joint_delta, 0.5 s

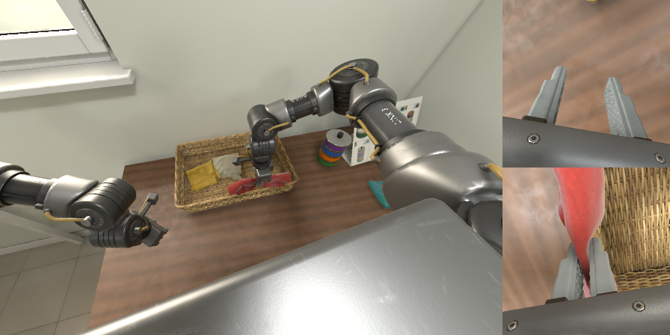R joints 88 24 -112 107 -69 -8 86, 459 -174 183, -2 0 -100, 100 -8 -2, 8. L joints 90 26 -124 137 -71 -44 150, 393 212 196, 34 -3 -94, -72 -65 -24, 40. Torso joints 897. Base. Camera 120 -24 784, 56 -19 -81, -32 -95 0

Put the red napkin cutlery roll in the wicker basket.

R500392506343504559462499 L499501500499501499497500 B500500500
